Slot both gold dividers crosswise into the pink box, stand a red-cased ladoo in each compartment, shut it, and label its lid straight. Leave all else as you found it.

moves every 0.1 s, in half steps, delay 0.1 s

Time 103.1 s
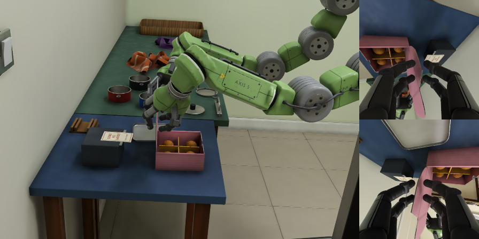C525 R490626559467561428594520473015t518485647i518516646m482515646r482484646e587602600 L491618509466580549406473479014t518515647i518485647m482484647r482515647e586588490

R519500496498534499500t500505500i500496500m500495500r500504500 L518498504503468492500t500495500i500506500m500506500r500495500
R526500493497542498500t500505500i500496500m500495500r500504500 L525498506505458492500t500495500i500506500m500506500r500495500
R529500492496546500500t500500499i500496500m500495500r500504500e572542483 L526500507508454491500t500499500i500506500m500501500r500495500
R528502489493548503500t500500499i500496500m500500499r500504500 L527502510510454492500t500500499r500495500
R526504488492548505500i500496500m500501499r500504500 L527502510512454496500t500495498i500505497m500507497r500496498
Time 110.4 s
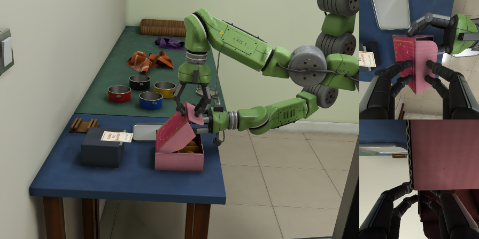C525 R509636551400503495505501400000t519490646i518507645m482508645r482492646e635623597 L514618534496600500600504501027t519521647i518479647m482479647r482520646e590574515

R504498500t500494500i500508500m500506500r500493500 Lr500503501
R516498501t500489501i500514501m500513501r500487501
R529498502t500484501i500519501m500518501r500483501
R554496501t500482500i500520501m500520501r500481500 Lr500499500
R576496503501500498500t500483500i500519501m500519501r500482500
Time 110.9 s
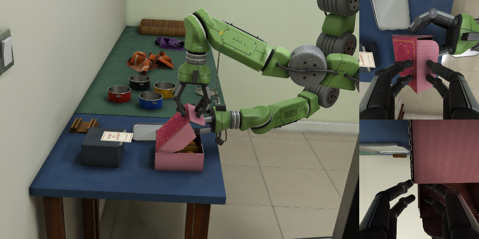C525 R511635551400503495505501400024t519479647i518519646m482519646r482480647e637623598 L514619534496600500600504501027t519521647i518479647m482479647r482524647e590574515

R596494508500502496500i500513500r500487500 Lr500498499
R601490516500502493500t500495500m500507500 Lr500497499
R577490539501508484500 L503502499501500503500
R542492561501516472500 L506506499r500497499
R493494571500520467500 L510510499501500506500r500497499
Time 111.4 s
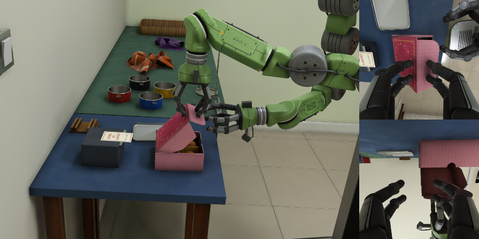C525 R533634555401510498502501400059t519462647i518537647m482538647r482463647e649620611 L515619534495600500600505501027t519522647i518479647m482479647r482523647e590575515

R451498571496520465500 L514514500499500509500
R424498566493518462500 L517520499499500509500r500497500
R412496558488514462500 L519520500500500507500
R408496546483506463500 L517520499e518532497
R407496536478500463500 L514518500
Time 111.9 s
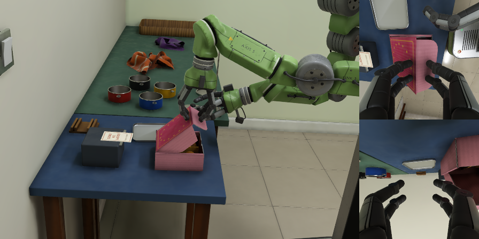C525 R521634574410541511487498401059t519462647i518538647m482538647r482462647e645619603 L518622534489599500599511502027t519522647i518479647m482479647r482521646e596581514

R407496520475492461500 L510514499
R411496503474486462500e371482476 L507508500499500502500
R415496482476478464500e367474486
R421498465478474467500e369464491 L503502499
R428498446481470469500
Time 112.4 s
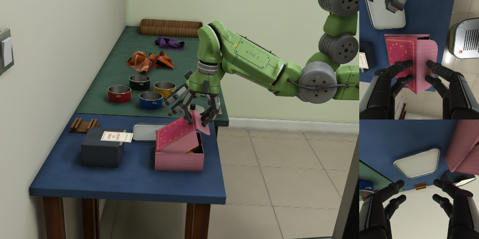C525 R499635578426567495490482402059t519462647i518538647m482538647r482462647e615615594 L520625534488599500599512502027t519522647i518479647m482479647r482521647e599586514

R436502432485468472500
R444502420488466474500
R449508412493468474500
R457516402497470475500
R467524402499472476500
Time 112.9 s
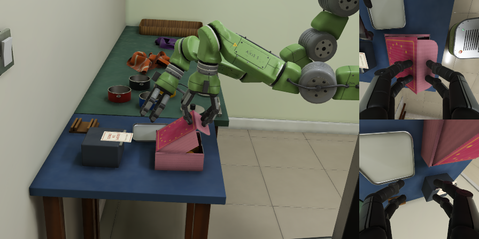C525 R480636559454582466513468406060t519462647i518538647m482538647r482462647e585600590 L520625534488599499599512502027t519522647i518479647m482479647r482521647e599586514

R488540422499478476500
R505550447499486478500
R516548475499492487500 Lr500498499
R515532491
R513516499500500500500
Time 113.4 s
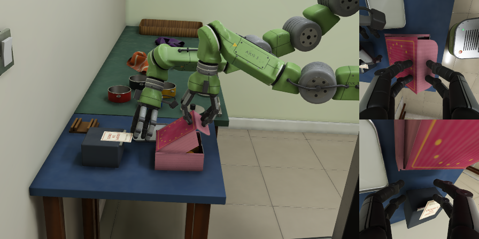C525 R477645542476588459522464410060t519462647i518538647m482538647r482462647e567585584 L520626534488599500599512502027t519522647i518479647m482479647r482521647e599586514

hold
hold
R503500499
hold
hold
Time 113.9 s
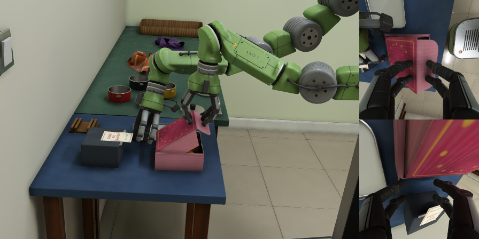C525 R478649542477588458523463410060t519462647i518538647m482538647r482462647e568586583 L520625534488599500599512502027t519522647i518479647m482479647r482521646e599585514

Lr500498500
R506500499 L502500501
R512500500 L501500503501500498500
R515500502 L502500504502500501500
R515498502 L503500502500500507500
R512500500 L504502500501500517500
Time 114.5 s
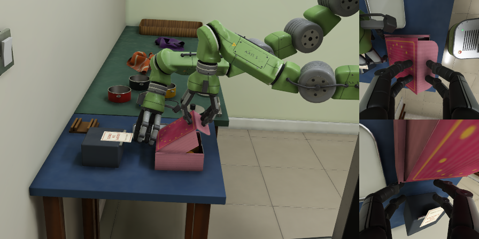C525 R479649542477588458523463410060t519462647i518538647m482538647r482462647e570588584 L520625534489599500599511502027t519522647i518479647m482479647r482521646e598585514

L506504501499500528500r500499500
R504498500 L509508501499500535500
L509510501500500538500
L507510500499500539500
L506510499497500538500
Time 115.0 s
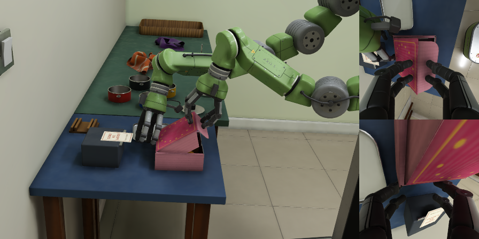C525 R481649542477588458523463410059t519462647i518538647m482538647r482462647e571589584 L520626534468595500595532502027t519522647i518479647m482479647r482522647e610597512

L506512499499500539500
L506514499499500539500
L507518500498500541500
L510524499499500539500
L514532500498502537500
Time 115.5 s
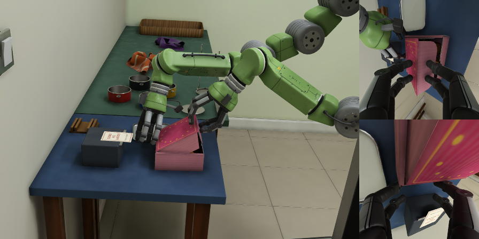C525 R481649542477588458523463410060t519462647i518538647m482538647r482462647e571589584 L521629534436576499576564502027t519522647i518479647m482479647r482521646e628609508

Ri500501500 L516536501498502534500r500500501
L516534501500500523500
L513528501500500507500
L509520501499500490500
L507512500500500474500
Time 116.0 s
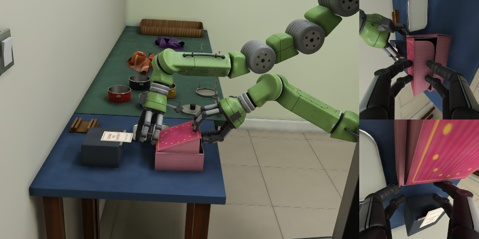C525 R481649542477588458523463410060t519462647i518538647m482538647r482462647e571589584 L524637534420560498560580501027t519522647i518478647m482478647r482521647e642615503

L504504500502500466500m500500499
L504506500502500463500r500500499
R503498499 L506506501501500468500
L507504500500500477500i500501500
L506502499501500487500m500501500r500501500
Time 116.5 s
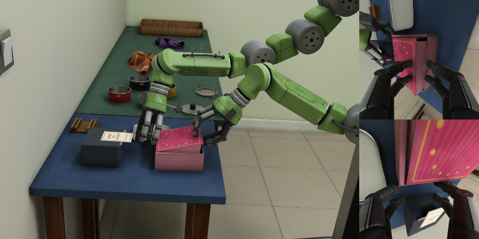C525 R481649542477588458523463410060t519462647i518538647m482538647r482462647e571589584 L525640534439579499579561502028t519522647i518478647m482478646r482521647e632611507

hold
hold
L503504499499500497500i500502499
L503508499i500503499m500502500
L503516499500500493500
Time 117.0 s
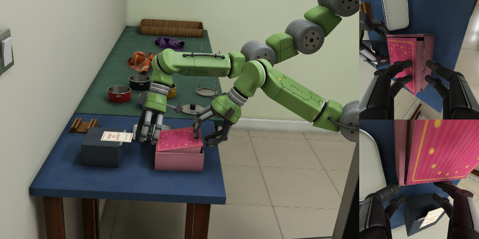C525 R481649542477588458523463410060t519462647i518538647m482538647r482462647e571589584 L526640534444583499583556502028t519522647i518477647m482477646r482521646e630610507

L504520500501500491500
L504518500500500493500m500502500
L504514500500500496500
Li500502500
hold
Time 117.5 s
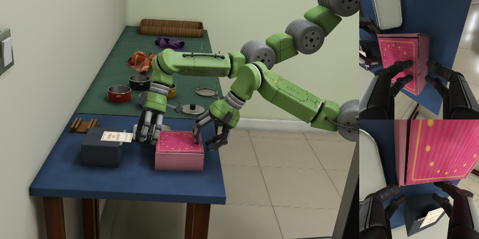C525 R481649542477588458523463410060t519462647i518538647m482538647r482462647e571589584 L526645534449586499586551502027t519522647i518478646m482478647r482521646e628610508

hold
R500486500t500505500i500495500m500495500r500505500 L506488499t500497499i500502499m500503499r500498499
R497472501502498501500 L508472498t500495498i500505498m500506498r500495498
R497450508506490501500t500505500i500495500m500495500r500505500 L501450491501500506500i500505499r500495499
R502434515513476501500t500505500i500495500m500495500r500505500 L487438480501502513500
R515424526521458504500t500505500i500495500m500495500r500505500 L454446464503502521500t500502501i500498501m500499501r500502501
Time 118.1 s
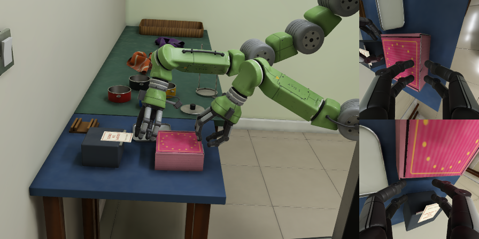C525 R480646542477588459524464410052t519466647i518535647m482534647r482466647e570587584 L527642534449586499586551502021t519518646i518482645m482482646r482519645e628609508

R529426530526444507500t500505500i500495500m500495500r500505500 L423468457506502528500m500497501r500502501
R532430517526432511500t500505500i500495500m500495500r500505500 L403484458506502532500i500497501
R524434499523426512500t500505500i500495500m500495500r500505500 L394492469505504534500m500498501
R518440483523424512500t500505500i500495500m500495500r500505500 L393500487501506532500
R512444472526424511500t500505500i500495500m500495500r500505500 L394506504498508529500
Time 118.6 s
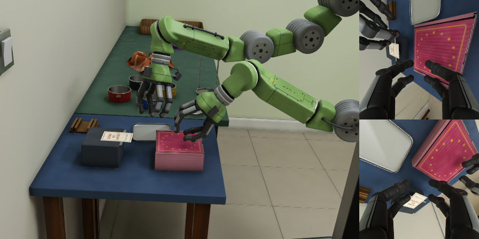C525 R486626547488595470570486429037t519474647i518527647m482527647r482473647e568580582 L506632525430571505572570503022t519519646i518481646m482481646r482519646e622609506

R513454464528428508500t500505500i500495500m500495500r500505500 L404516518493504526500
R514462459530434505500t500505500i500495500m500495500r500505500 L419524525492498524500
R516470456531442500500t500505500i500495500m500495500r500505500 L442524521494496517500
R519476455529452499500t500505500i500495500m500496500r500505500 L467518512497498512500
R520486461521464501500t500505500i500495500m500499502r500505500 L485506509497500508500
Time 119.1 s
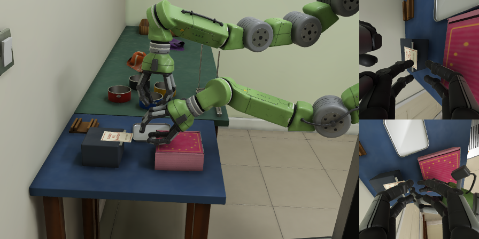C525 R488615539496599490598502483022t519482647i518520647m482513645r482480647e563566571 L483636528417556503556583499022t519519646i518481646m482480647r482519646e610608509

R515494476512478500500t500505500i500495500r500505500
R509496489504490500500t500505500i500495500m500497501r500505500
Rt500505500i500495500m500496501r500505500
Rt500505500i500495500m500496500r500505500
R503500502t500505500i500495500m500495500r500505500
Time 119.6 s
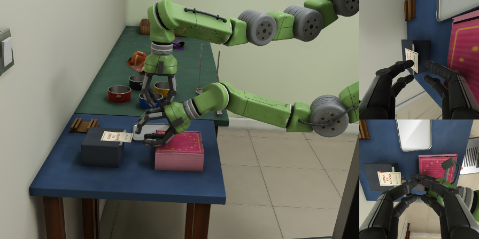C525 R490613533497600500600503502007t519490647i518513647m482511647r482487647e563561565 L480637529415553503553585498022t519519646i518481646m482480647r482519646e609608509

Rt500505500i500495500m500495500r500505500
R504498500t500503500i500495500r500506500
R506498501t500502499i500497499m500498499r500503499
R506498501t500505498i500493497m500494497r500507497
Rm500493497
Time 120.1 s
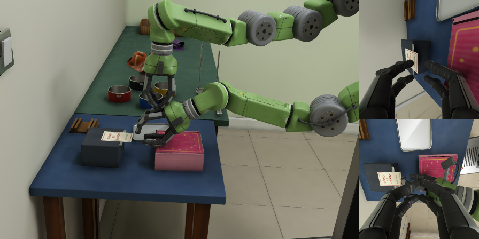C525 R491613533497600500600503502000t519495647i518508647m482506647r482493647e563561565 L480637529415553503553585498022t519519646i518481646m482480647r482519646e609607509

hold
hold
L493502503
L485504505
Rt500503498m500494498 L476506504
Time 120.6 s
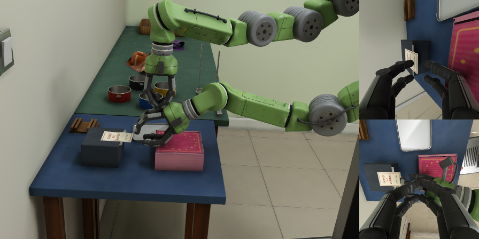C525 R491613533497600500600503502000t519496647i518508647m482505647r482493647e563561565 L479638529415553503553585498022t519519646i518481646m482480647r482519646e608607510

Rm500495498r500505498 L473510502
L471508501
Ri500495498m500498498r500506497 L471512501500498500500
L476514501
L481514500
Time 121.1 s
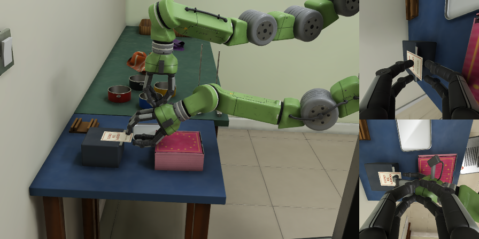C525 R491612533496600500600504501000t519495646i518508647m482499644r482488648e563561565 L473639530415552503552585499022t519518646i518481646m482480647r482519646e602604511

R504504500m500502501
Rr500508497
Rm500501501
Rr500507497
Rt500503499i500496498m500502501 Lt500498500i500502500m500503500r500498500
